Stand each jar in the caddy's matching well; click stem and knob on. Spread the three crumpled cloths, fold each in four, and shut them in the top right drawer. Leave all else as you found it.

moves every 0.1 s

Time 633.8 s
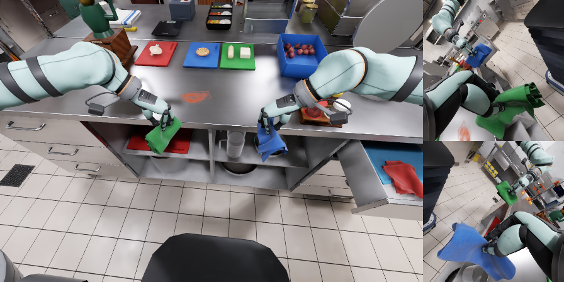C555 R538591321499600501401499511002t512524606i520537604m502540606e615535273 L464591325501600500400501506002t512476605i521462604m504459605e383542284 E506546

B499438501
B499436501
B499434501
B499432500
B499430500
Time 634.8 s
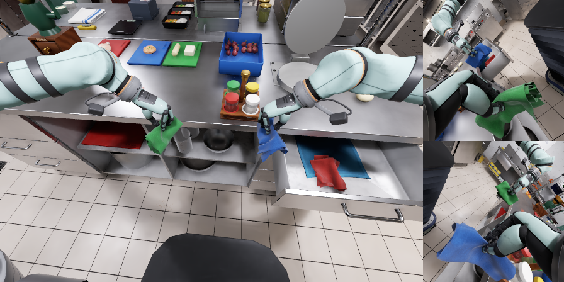C555 R537591321499600501401499510002t512524606i520537604m502540606e615535273 L463591325501600500400501506002t512476605i521462604m504459605e383542284 E506546

B499427501
B499428501
B499429501
B499430500
B499432500
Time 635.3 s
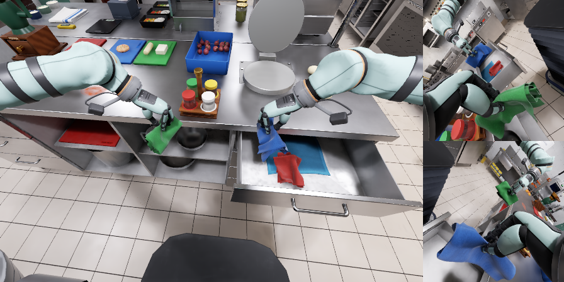C555 R537591321499600501401499511002t512524606i520537604m502540606e615535273 L463591325501600500400501506002t512476605i521462604m504459605e383542284 E506546

B499434501
B500437501
B500440501
L499499500 B499443501
B499446501
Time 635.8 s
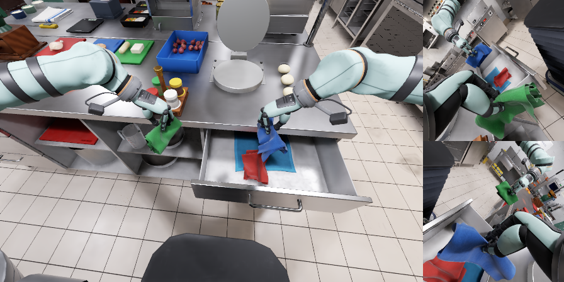C555 R537591321499600501401499511002t512524606i520537604m502540606e614535273 L463591325501600500400501506002t512476605i521462604m504459605e383542284 E506546

B499450500
B499454500
B499458500
B500463501
B500467501
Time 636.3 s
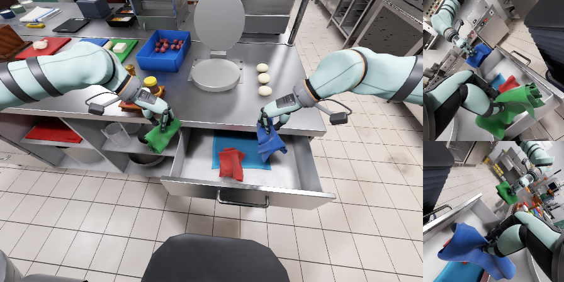C555 R537591321499600501401498510002t512524606i520537604m502540606e614535273 L463591326501600500400501506002t512476605i521462604m504459605e382542284 E506546

B500472500
B500477500
B500482500
B499487500
B499492500
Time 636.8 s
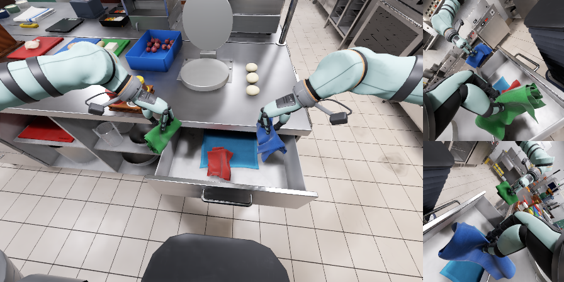C555 R537591321499600501401498510002t512524606i520537604m502540606e615535273 L463591326501600500400501506002t512476605i521462604m504459605e383542284 E506546

hold
hold
hold
hold
hold
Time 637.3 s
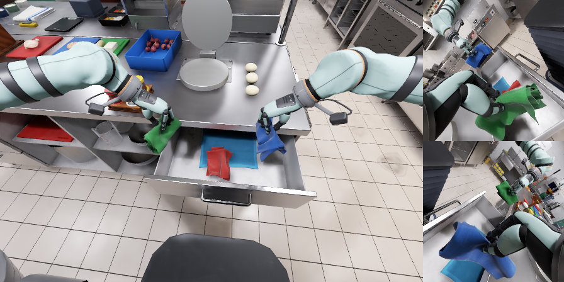C555 R538591321499600501401499511002t512524606i520537604m502540606e615535273 L463591326501600500400501506002t512476605i521462604m504459605e383542284 E506546

hold
hold
hold
R500501499 L500502499
R500505499 L501505499500500501500
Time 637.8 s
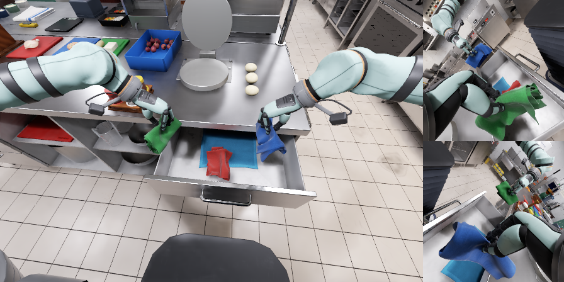C555 R538591321499600501401499511002t512524606i520537604m502540606e615535273 L463591326501600500400501506002t512476605i521462604m504459605e383543284 E506546

R499511499500500501500 L502511499500501502500
R499516499 L503516499501501503500
R500521498500500501500 L504521498501501504500
R500524498500500502500 L504524498500502504500
R499525498 L504525499500502504500
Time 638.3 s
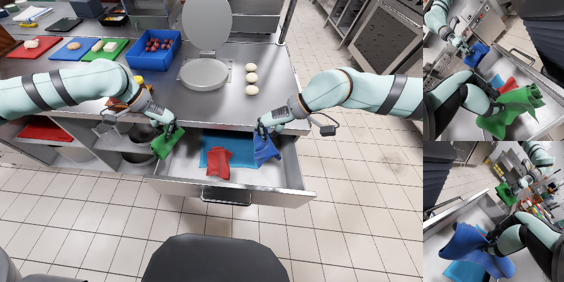C555 R537600321497600500401497510002t512524606i520537604m502540606e615540274 L465600325496600501400496508002t512476605i521462604m504460605e386547287 E506546

R499525499501501501500 L504525499501501504500
R499524499501501502500 L504524499501501504500
R499524498500500502500 L503524498501501504500
R499524498500500502500 L502525498501501504500
R499524499 L502525498500501504500
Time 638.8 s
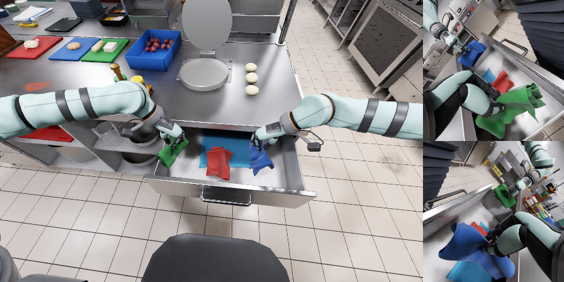C555 R536616321493600501401493511002t512524606i520537604m502540606e614549275 L466616325488599501401488510002t512476605i521462604m504460605e389554291 E506546

R498525498501500502500 L502525499500500504500
R499525498501500502500 L501525499501500504500
R499524498500500502500 L501525498501501504500
R499524499500500502500 L501525498501500503500e509511505
R498525499501500502500 L500525498501500503500
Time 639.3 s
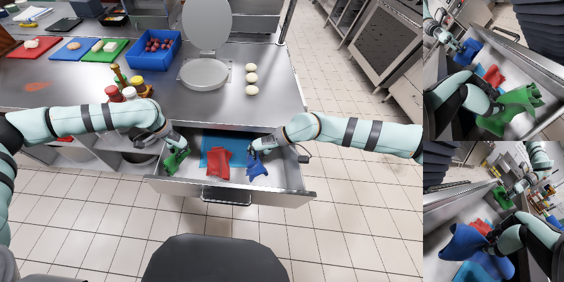C555 R536629321490600501401490511002t512524606i520537604m502540606e612559275 L467630325482598502402482511002t512476605i521462604m504460605e393561293 E506546

R498524498501500502500 L500524499501500503500
R499521498500500502500 L500522499501500503500
R499518499 L500518498501500503500
R499513499501500501500 L500513498
R500507499 L500507499500500501500
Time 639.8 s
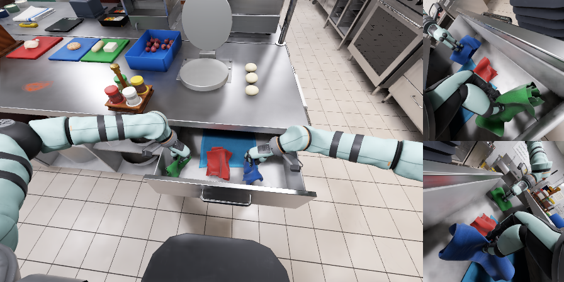C555 R535642321487599501401486511002t512524606i520537604m502540606e610568275 L467643325476597503403476511002t512476605i521462604m504460605e397567294 E506546

L500502499
hold
hold
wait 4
R500500499 L499500499
R500502499 L499501499
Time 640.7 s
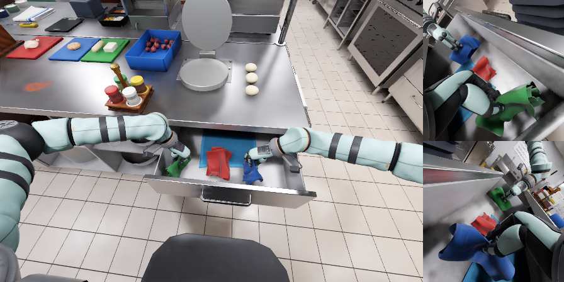C555 R535643321486599502402486511002t512524606i520537604m502540606e610569275 L466644325476597503404476511002t512476605i521462604m504460605e397568294 E506546

R501505499 L500504500
R501507499 L501507500
R502509498500501501500 L501509499
R503511498500501500500 L502509499500500499500
R505510499 L505508499500500497500
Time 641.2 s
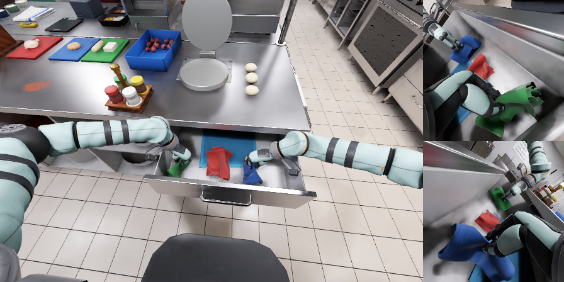C555 R536648320486599502402486511002t512524606i520537604m502540606e610573274 L467649325476597502403476511002t512476605i521462604m504460605e398571294 E506546

R508508499500500498500 L507507498500500496500
R510506498500500497500 L508506498500500495500
R511504498500500497500 L509505499500500494500
R511504498500500497500 L508506499500500493500
R511505498499500497500 L505506499500500492500
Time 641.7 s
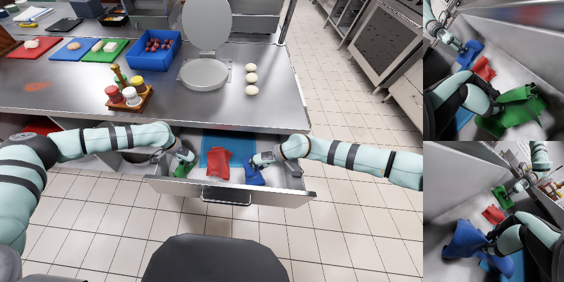C555 R541652320490599501401490511002t512524606i520537604m502540606e610573273 L471653325485599502402485511002t512476605i521462604m504460605e400576293 E506546

R510506498499500494500 L502505499499500490500
R507507499499500492500 L500505499499500489500
R503507499500500494500 L499506499499500492500
R500507499500500497500 L499506499500500496500
R499505499 L499504499
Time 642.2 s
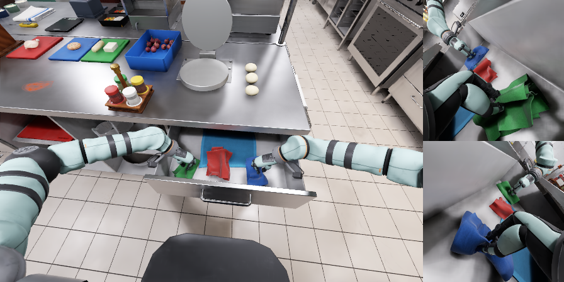C555 R545657320500600500401500511002t512524606i520537604m502540606e609572275 L473657325501600500401501511002t512476605i521462604m504459605e398582288 E506546

R500503499500500501500 L500502499
L500500499500500501500
R500499499
hold
hold
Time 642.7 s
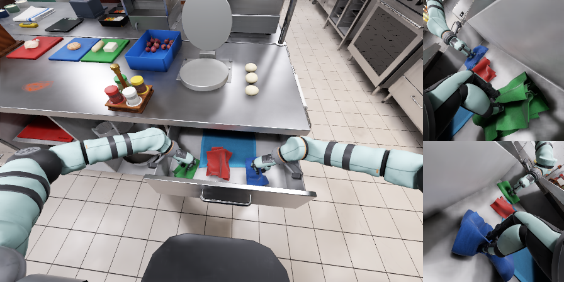C555 R545658320499600500401499511002t512524606i520537604m502540606e609573275 L472658325501600500401501511002t512476605i521462604m504459605e398583288 E506546

R499498499500500499500
R499497499500500497500
R499496499500500495500
R499495499499500493500
R498493499499500491500
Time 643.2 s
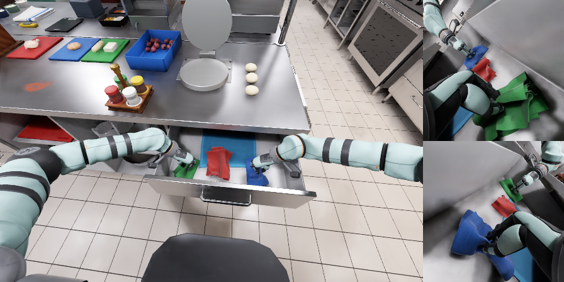C555 R545657320508600499401508512002t512524606i520537604m502540606e607570277 L472658325501600500401501511002t512476605i521462604m504459605e398583288 E506546

R498493500499500490500
R497495500499499492500
R495498499499500495500
R494501499500500499500
R494502500501500503500
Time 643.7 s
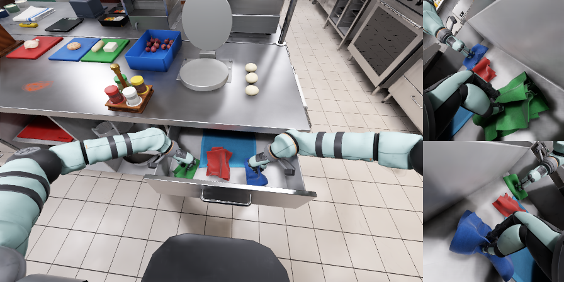C555 R543656320517599498402517511002t512524606i520537604m502540606e603565282 L472658325501600500401501511002t512476605i521462604m504459605e399583288 E506546

R495503499501500507500
R496504499501500509500
R497503499501500509500
R499502499501500508500
R499501499501500506500
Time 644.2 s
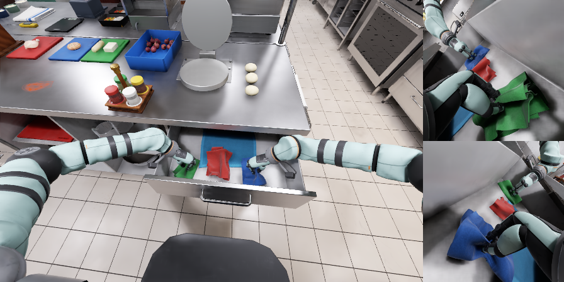C555 R540658320502600500401502511002t512524606i520537604m502540606e605572278 L472658325501600500401501511002t512476605i521462604m504459605e398583288 E506546

R500500499501500504500
R500499499
hold
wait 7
R500500499 L500499499
R500501499 L500501499
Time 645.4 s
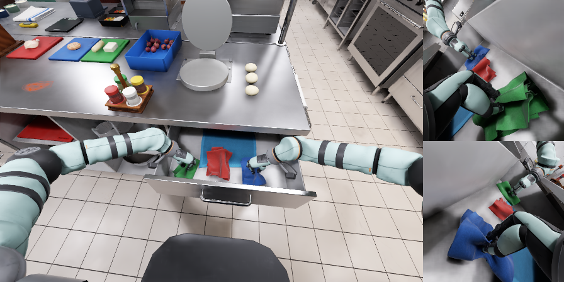C555 R540659320499600500401499511002t512524606i520537604m502540606e606574277 L472658325501600500401501511002t512476605i521462604m504459605e398583288 E506546

R499501499 L500502499
R499502499 L500502499
R500503499 L500503499
R500503499 L500503499
R500498499 L500498499
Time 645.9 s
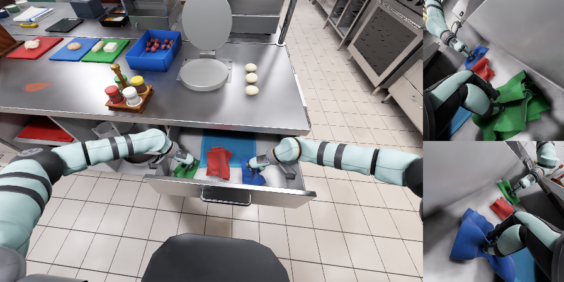C555 R540660320499600500401499511002t512524606i520537604m502540606e606575277 L472659325501600500401501511002t511475605i521462604m503459605e399584288 E506546

hold
hold
hold
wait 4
L500499499
L500500499
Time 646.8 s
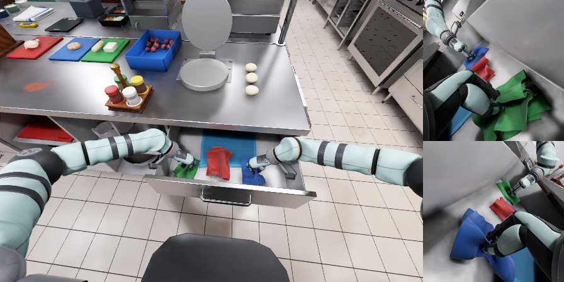C555 R540659320499600500401499511002t512524606i520537604m502540606e606574277 L472659325501600500401501511002t511475605i521462604m503459605e399584288 E506546

R499500499
L500500500
R500499499
hold
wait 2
Rt502516496i498498499m502501499 Lt502487497i496502499m500499500
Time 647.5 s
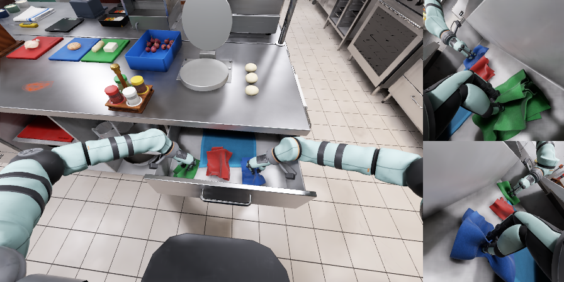C555 R540659320499600500401499511002t512524606i520537604m502540606e606575277 L472660325500600500401500511002t511475605i521462604m503459605e399584288 E506546

R501499499t501498499i499516503m500516501 L499499499t501504500i498485503m500482502
R502499499t501484499i500531502m501528500 Lt501517500i498469502m500471500
Rt501480499i500531501m501528499 L499499499t502521500i500470501
R501499499i498525497m502524497 L499499499i499476497m500483498
R502499498i499512498m501510499 Lt500507499i499489498
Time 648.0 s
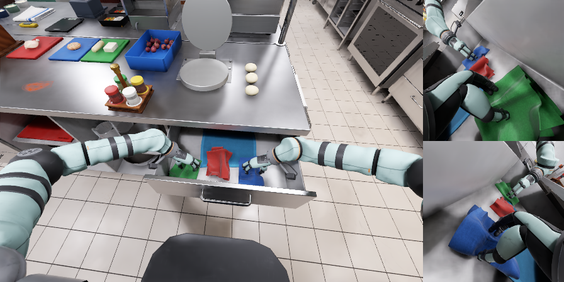C555 R541659320499600500401499511043t512510605i519565607m503567606e606575276 L472660325500600500401500511044t513490605i519435607m503433606e399584288 E506546

R502498498t500498500m500503500 L499499499
R502498499
L498499499
R501498499
R501499499 L498499499
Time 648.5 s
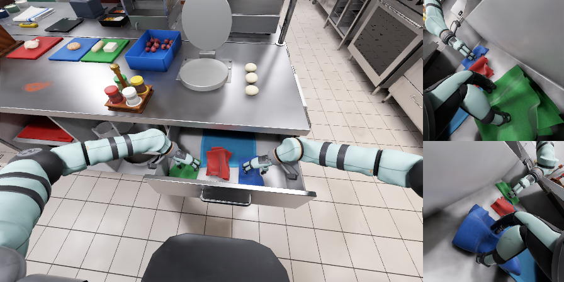C555 R542659320499600500401499511055t512506605i518573605m504573605e607574276 L471660325500600500401500511054t513494604i518427605m503427605e399584288 E506546

R501500499 L498500499
R501500499
R501499499 L498501499
R501499499
R501499499 L497500499
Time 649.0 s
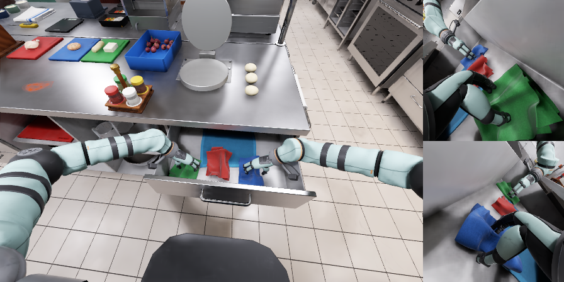C555 R543660320499600500401499511055t512506605i518573605m504573605e607575276 L471660325498600501401498512054t513494604i518427605m503427605e399584288 E506546

R501499500
R501498500 L497500499
R501498499 L497500499
hold
R500499499 L497500499
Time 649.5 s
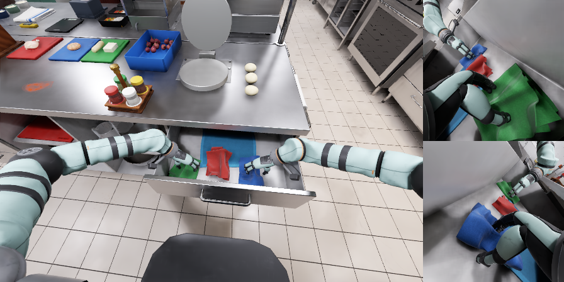C555 R544660320499600500401499511055t512506605i518573605m504573605e607575275 L470660325497600501401497512054t513494604i518427605m503427605e398583288 E506546

R501500499
L496500499
R500498499
R500498499m500499500
R499499499
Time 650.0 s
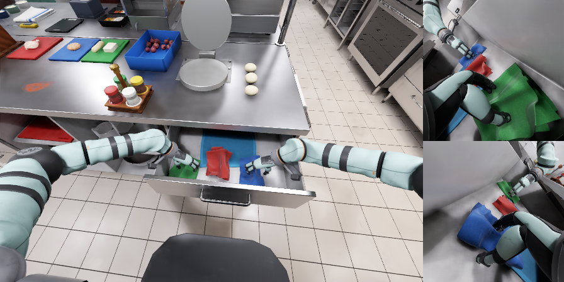C555 R544660320499600500401499511055t512506605i518573605m504573605e607575275 L470660325497600501401497512054t513494604i518427605m503427605e398583288 E506546

R498500499500500500500
hold
R499499499
Rm500499501
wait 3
R499498499 L497497500499499495500
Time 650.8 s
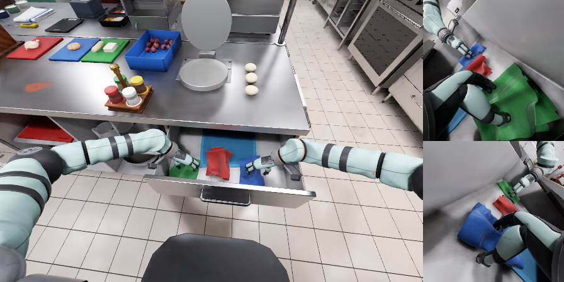C555 R544661320499600500401499511054t512506605i518573605m504573606e607575274 L470660325496600501401496512054t513494604i518427605m503427605e398583289 E506546

R499496499 L498494500
R499493499 L500488499
R499490499 L502483498499499497500
R499487499m500501499 L503478498500499499500
R500486499 L503476499500499501500
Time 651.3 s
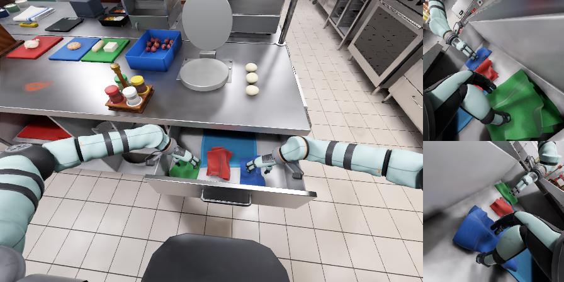C555 R545656319499600500401499511054t512506605i518573605m504572605e609573274 L471652325499600500401498510054t513494604i518427605m503427605e397580288 E506546

R500486499 L503475499
R501486499 L502475499500500501500
R501485499 L500475499500499500500
R500486499 L499475499
R500486499 L498476499500498499500
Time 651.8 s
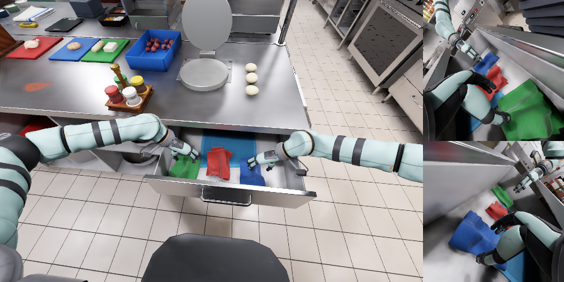C555 R545649319499600500401499511054t512506605i518573605m504573605e611568274 L471639325498600500400498508054t513494604i518427605m503427605e394572290 E506546

R501486499 L498475499500498498500
R501486499 L497475499499498498500
R501486499500500499500 L497476499499498498500
R501486499 L497476499500498498500
R500486499 L497476499500498497500
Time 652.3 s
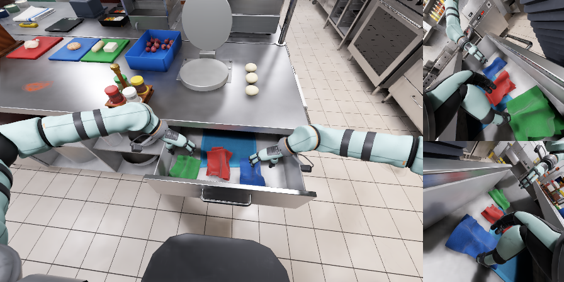C555 R546642319500600500401500511054t512506605i518573605m504573605e613563274 L470627325502600500400502504054t513494604i518427605m503427605e389565288 E506546

R501487499 L497477499499498497500
R501489499 L497481499499498498500
R500492499 L499486499
R500495499 L500491499e499493501
R500497499
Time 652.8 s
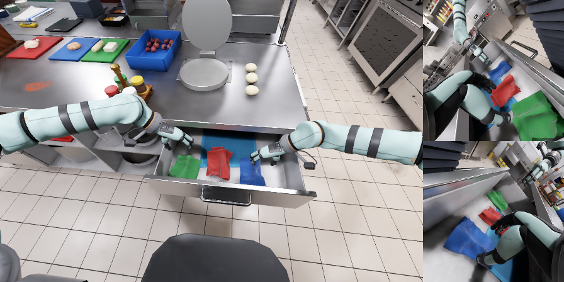C555 R546638319500600500401500511054t512506605i518573605m504573605e614560274 L469619325504600499400504502054t513494604i518427605m503427605e386560287 E506546

hold
hold
R499500499t500502500i500497500m500497500
R498502499t500504500i500495500m500495500
R495506499500500499500t500504500i500495500
R493510499t500504500i500495500m500495500
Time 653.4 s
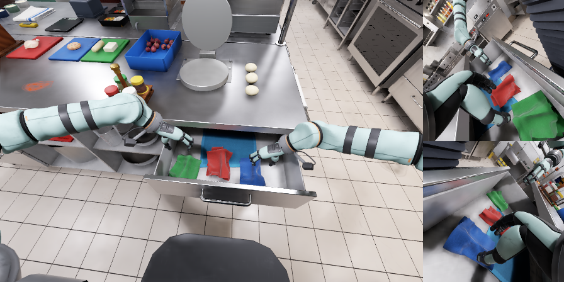C555 R545639319500600500401500511049t513508605i518570605m504570605e613561274 L469619325504600499400504502054t513494604i518427605m503427605e387559287 E506546

R492512500500500499500t500504500i500496500m500496500
R491514500500500499500t500504500
R491515499500500499500i500497500m500499500
R493515499500500499500t500501500i500499500m500499500
R496514499t500504500i500497500m500499500
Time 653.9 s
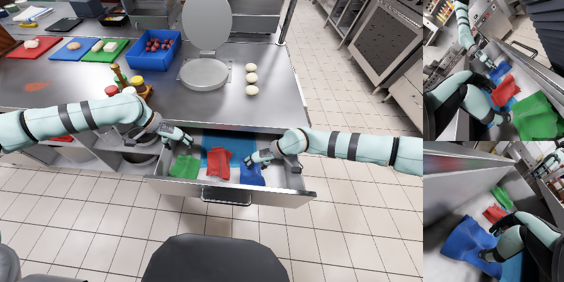C555 R541649320502600499401502511039t513513605i518564605m504565605e609566278 L469619325504600499400504502054t513494604i518427605m503427605e387559287 E506546

R498513499t500501500i500501500
R499509499i500501500 L500498499
R500504499
hold
R500499499
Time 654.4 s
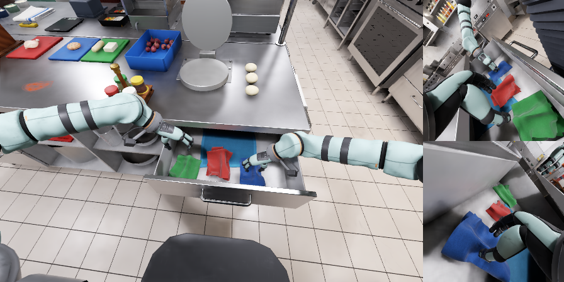C555 R540653320503600499401503511038t513514605i518565605m504564605e607569278 L469619325504600499400504502054t513494604i518427605m503427605e387559287 E506546

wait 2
R500500499
R500502499
R500503499
R500503499
R500503499
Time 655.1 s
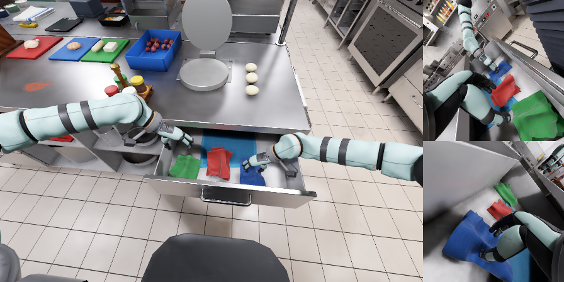C555 R540655320503600499401503511038t513514605i518565605m504564605e606571278 L469619325504600499400504502054t513494604i518427605m503427605e387559287 E506546

R500503499
R500503499
R500502500
R500502499
R500503499
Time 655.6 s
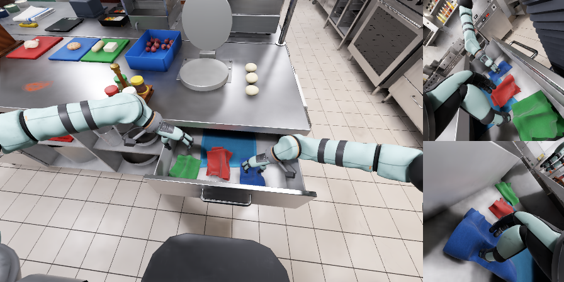C555 R540657320503600499401503511038t513514605i518565605m504564605e606572278 L469619325504600499400504502054t513494604i518427605m503427605e387559287 E506546

R500503499
R500503499
R500503499
R500503499
R500503499
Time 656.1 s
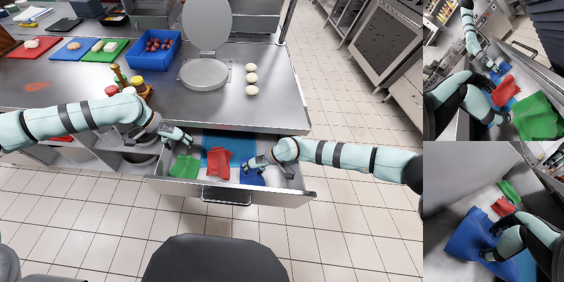C555 R540660320503600499401503511038t513514605i518565605m504564605e605574278 L469619325504600499400504502054t513494604i518427605m503427605e387559287 E506546

R500503499
R500503499
R500498499m500501501
hold
hold
